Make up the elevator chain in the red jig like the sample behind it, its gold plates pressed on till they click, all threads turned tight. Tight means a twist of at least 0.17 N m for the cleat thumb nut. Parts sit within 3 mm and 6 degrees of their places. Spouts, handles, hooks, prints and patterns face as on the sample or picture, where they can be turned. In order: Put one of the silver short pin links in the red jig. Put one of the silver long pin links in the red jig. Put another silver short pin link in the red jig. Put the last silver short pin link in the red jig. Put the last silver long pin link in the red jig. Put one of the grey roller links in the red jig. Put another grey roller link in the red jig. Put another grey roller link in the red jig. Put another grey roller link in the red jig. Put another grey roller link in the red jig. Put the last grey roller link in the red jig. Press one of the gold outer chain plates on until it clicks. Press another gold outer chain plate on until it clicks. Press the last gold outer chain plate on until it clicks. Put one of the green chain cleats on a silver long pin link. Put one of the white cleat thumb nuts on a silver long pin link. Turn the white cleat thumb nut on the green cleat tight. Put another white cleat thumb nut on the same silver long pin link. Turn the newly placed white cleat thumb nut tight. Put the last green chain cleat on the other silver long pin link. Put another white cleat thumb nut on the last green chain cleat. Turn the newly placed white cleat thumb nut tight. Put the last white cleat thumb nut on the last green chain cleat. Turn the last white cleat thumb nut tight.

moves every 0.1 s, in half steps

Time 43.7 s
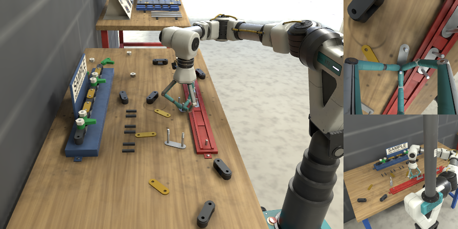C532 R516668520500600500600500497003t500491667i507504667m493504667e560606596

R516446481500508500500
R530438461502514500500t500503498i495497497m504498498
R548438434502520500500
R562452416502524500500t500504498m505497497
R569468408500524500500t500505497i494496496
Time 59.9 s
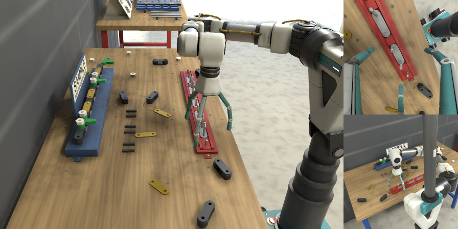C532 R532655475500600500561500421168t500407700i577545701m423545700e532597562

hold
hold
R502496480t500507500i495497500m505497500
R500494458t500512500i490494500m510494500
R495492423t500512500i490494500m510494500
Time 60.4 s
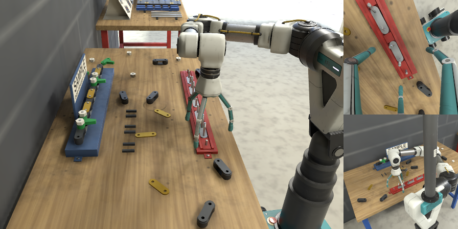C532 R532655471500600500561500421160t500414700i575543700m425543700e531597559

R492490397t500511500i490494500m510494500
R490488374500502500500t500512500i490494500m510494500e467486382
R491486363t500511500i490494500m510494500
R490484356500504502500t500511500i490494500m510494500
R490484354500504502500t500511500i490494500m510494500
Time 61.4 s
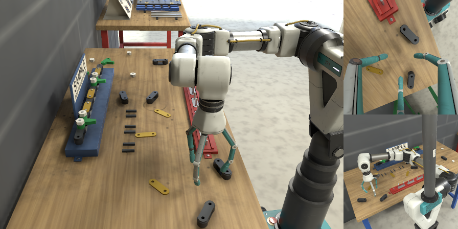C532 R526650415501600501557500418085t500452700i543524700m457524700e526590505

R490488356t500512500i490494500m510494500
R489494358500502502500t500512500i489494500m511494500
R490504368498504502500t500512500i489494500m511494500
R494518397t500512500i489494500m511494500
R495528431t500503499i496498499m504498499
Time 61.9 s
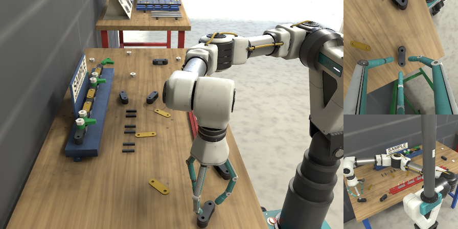C532 R524651388501600501556500417046t500471700i526515700m474515700e536587477

R497528464t500508498i491495498m509495498
R499522486t500502500i497499500m503499500
R502512496t500504499i495497499m505497499
Rt500499501i501501501m499501501
hold
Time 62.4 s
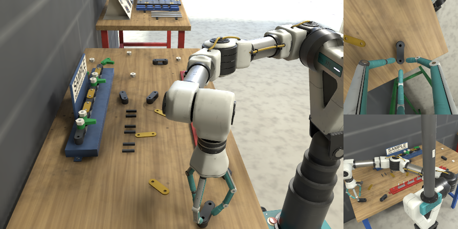C532 R524654385500600500556500417038t500474699i522513699m478513699e538589472

Ri502501501m498501501
hold
hold
hold
R502498500
hold
R502498502
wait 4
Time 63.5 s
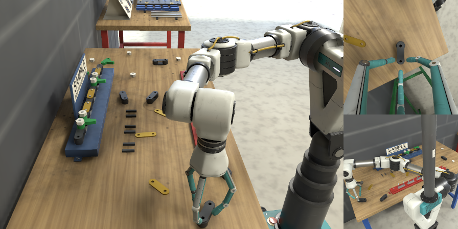C532 R524654385500600500556500417039t500474699i523513699m477513699e538589473

R502510502
R502524504
R502534504
R502536502
R502530500
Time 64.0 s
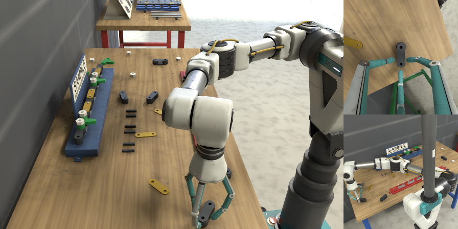C532 R524660385500600500556500417039t500474699i523513699m477513699e538592474

R502522500
hold
hold
R504500500
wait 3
Rt500505500i496497500m504498500
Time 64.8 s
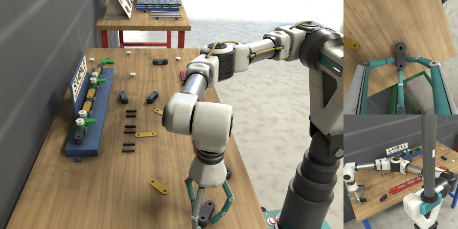C532 R524662385500600500556500417039t500474699i523513699m477513699e538594474

hold
Rt500505500i496497500m504497500
Rt500505500i496498500m504497500
Rt500505500i496498500m504498500
Rt500505500i495498500m504498500
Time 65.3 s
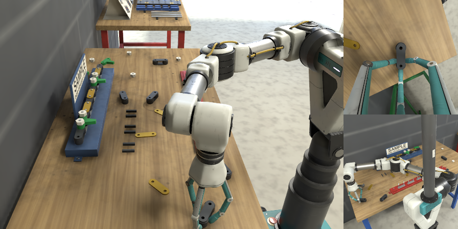C532 R524662385500600500556500417026t500481700i517510700m483510700e538594474

Rt500504498i494497498m505497498
R502498500t500511496i485492494m515491494
Rt500517493i477487490m523486490
Rt500518493i476486489m525486489
R502492500i476487490
R502480502t500516495
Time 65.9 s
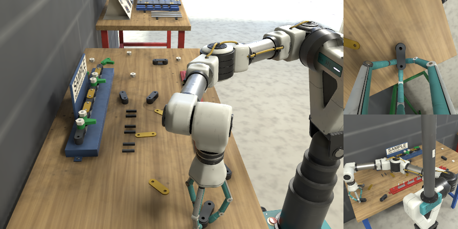C532 R524662385500600500556500417022t500484698i516508699m484509699e538594474

R504466516502498500500
R506454539502494500500
R510448567500488500500
R513446598500482500500
R517448618500476500500i475489490m524486490
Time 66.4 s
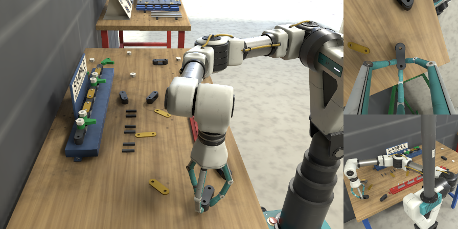C532 R525654395500600500560500420022t500484698i516508699m484509699e533590483

R520452630500474500500
R519456634502472498500
R519458636502472498500
R519460636502472498500e480484627
R519460636502472498500e489468634
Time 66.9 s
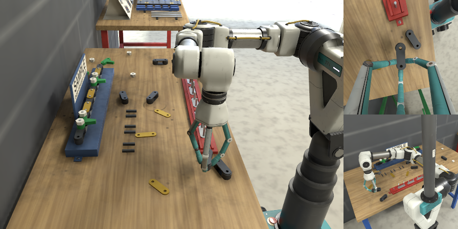C532 R528646420499600500573500432022t500484698i516508699m484509699e525587511

R521460635502472498500
R521460635502472498500
R522466631502474498500
R516474624502476500500e516484622
R516486604502480500500i474490490e520478606
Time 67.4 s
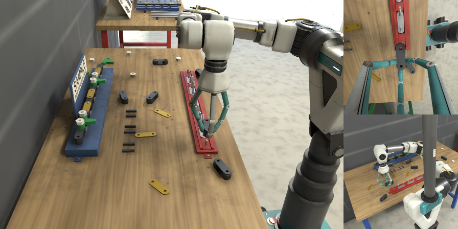C532 R532638451499600499586500449022t500484698i516508699m484509699e526582538

R513504578502486500500e518486580
R510516545502492498500e513498551
R504520520
R503514506
hold
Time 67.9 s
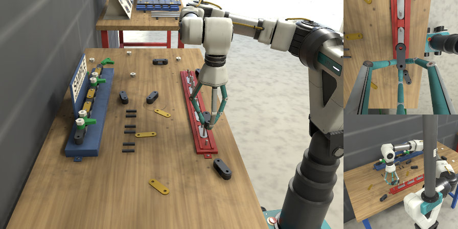C532 R533641462500600500589500455022t500484698i515509699m483509699e528581549

R502500498502500500500
hold
hold
Rm525488490
hold
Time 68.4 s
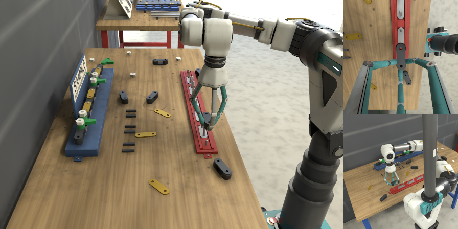C532 R533641462500600500589500455022t500484698i515509699m483509699e528581549

hold
hold
hold
R502496496
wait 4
R502500500
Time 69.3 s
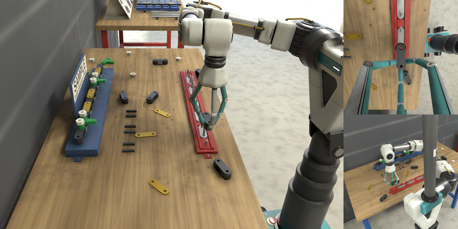C532 R533641462500600500589500455022t500484698i515509699m484510699e528581548

R502502502504504500500
R502506504506506499500t500515495i473490489m525487490
R502506502
R502508500
R502508498
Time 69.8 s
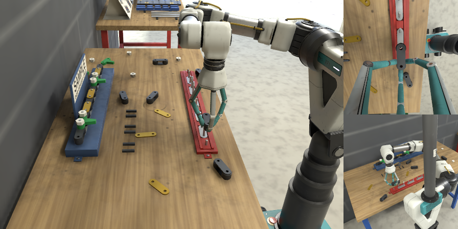C532 R533643462501600503588501453022t500484698i515509699m483510699e528582548

R502510498
R502510498
R502512498
R502512498
R504512498
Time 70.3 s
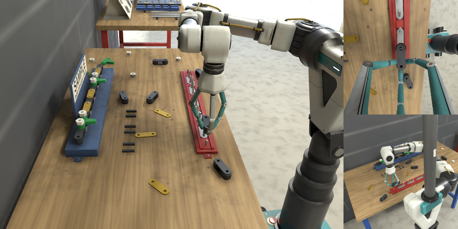C532 R533646462501600503588501453022t500484698i515510699m483510699e528583548

R504512498
R502512498t500514496m526488490
R502512498
R502510498
R502510498
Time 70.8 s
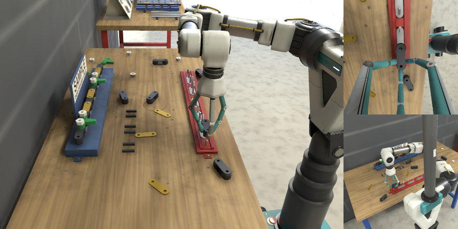C532 R533649462501600503588501453022t500484699i515509699m483510699e528585548

R502510498
R502512498
R502512498
R502512498
R502512498
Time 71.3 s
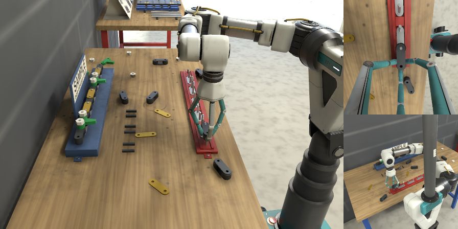C532 R533652462501600503588501453022t500484699i515509699m483510699e528586548

R502512498
R504512498
R504510498
R504510498
R502512498
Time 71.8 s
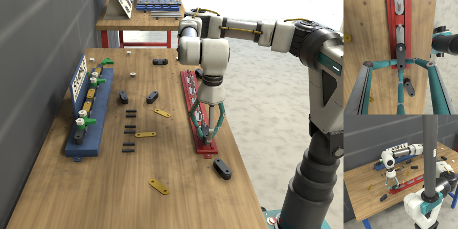C532 R533655462501600503588501453022t500484699i515509699m483510699e528588548

R502512498t499514495m527489489
R502512498
R502512498
R502510498
hold
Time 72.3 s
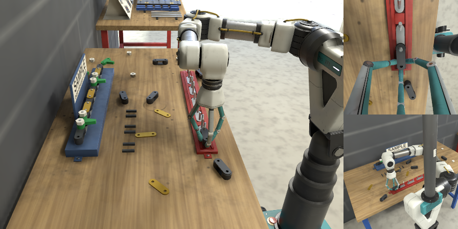C532 R533658463501600503588501453022t500485698i515509699m484510699e528590548

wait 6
Rt499513496i473490489m526487489
hold
hold
R504498498t500507498i486495495m514494495
Rt500501500i500500501m501500500
Rt500499500i501500500m499501500
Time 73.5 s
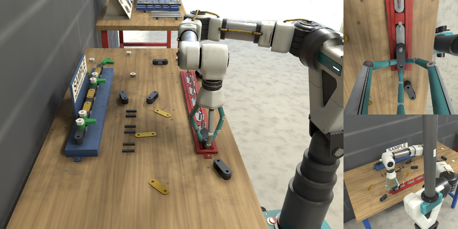C532 R533658463501600503588501453025t500483699i517510700m482511699e528590549

Rt500499500i501501500m499501500
Rt500498499i501501499m499501499
Rt500498500i502502500m498501500
Rt500493500i505503500m495503500
Rm496502501
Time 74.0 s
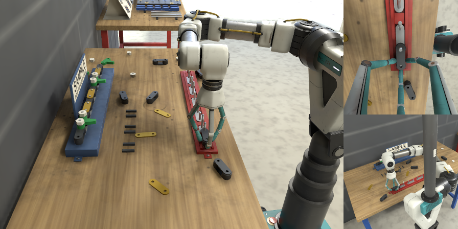C532 R533658463501600503588501453032t500479699i519512699m479513699e528590548

hold
Rt500498501
R502488496m500499500
R502472496
R503460492500486500500
R505456486500460500500
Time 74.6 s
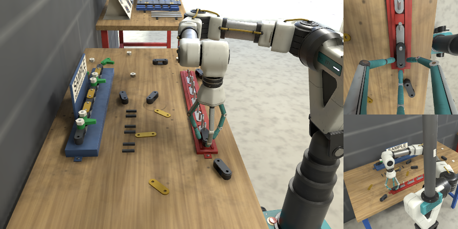C532 R533655462501600503589501454040t500474700i522513699m477513700e528588548

R508462481500432500500
R510472477500414500500
R510480475500406500500
R510488477500404500500
R510490477498404500500
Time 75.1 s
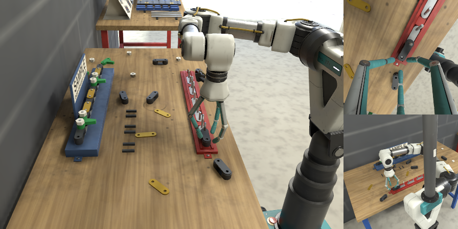C532 R534650458499600503599501510040t500474700i522513699m477513700e527586543

R510492477498402500500
R510494475498402500500e497498488
R510494475500402500500
R510496475500402500500
R510496475500402500500
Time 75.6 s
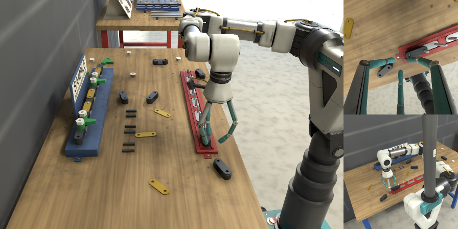C532 R536649453498600501569500573040t500474700i522513699m477513700e526586539

R510498477498404500500
R510498477498404500500
R510500475500402500500
R508500475500402500500
R508500475500402500500
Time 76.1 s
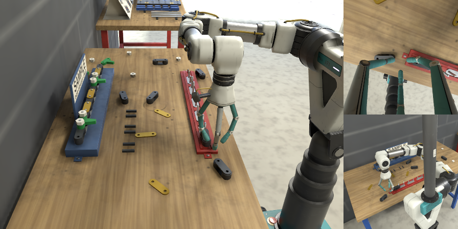C532 R537649449498600499512501599040t500474700i522513699m477513700e525587535

R508500475500402498500
R510502475500402498500
R510504475500402500500
R510504475500402500500
R508506477500404500500
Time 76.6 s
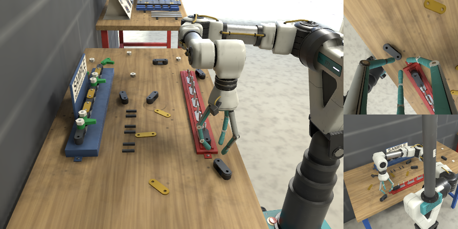C532 R539650443500600499439501579040t500474700i522513699m477513700e524589530

R508510477500406500500
R508518479500412500500
R507520485500432500500
R505520490500460500500
R502514496500482500500
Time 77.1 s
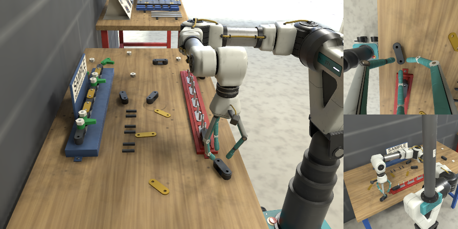C532 R540653440501600499406501534040t500474700i522513699m477513700e524592526

hold
hold
hold
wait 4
R502510500
R502524502
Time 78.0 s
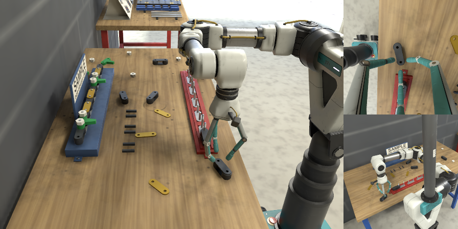C532 R540655440501600499405501532040t500474700i522513699m477513700e524593527

R502536502
R502536500
R502530498
R502522498
hold
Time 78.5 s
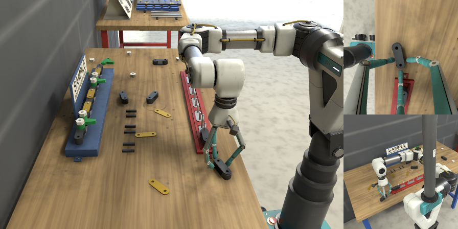C532 R540662440501600499405501532040t500474700i522513699m477513700e524596527

hold
hold
hold
Rt500506500i496497500m505498500
hold
Rt500506500i496497500m505497500
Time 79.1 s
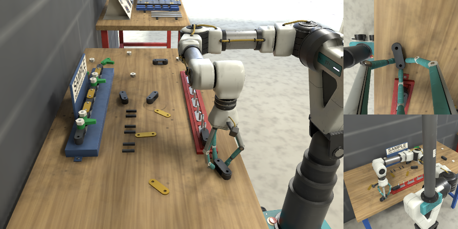C532 R540662440501600499405501532030t500479700i519511699m481511700e524597527

Rt500506500i496498500m505497500
Rt500501500i496498500m505497500
Ri499500500m505497500
Rt500506498i494496498m506496498
Rt500515495i485491494m515492493
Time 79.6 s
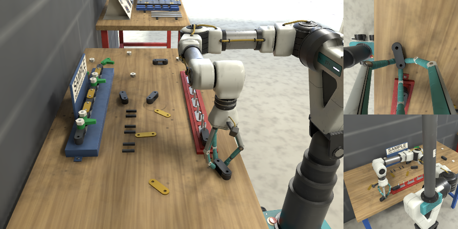C532 R540662440501600499405501532024t500482700i517510700m485509700e524597527

Rt500521493i476487490m523487490
Rt500520493i474486489m524486489
R504492498t500513496i482490493m516490493
R504482498
R501464508
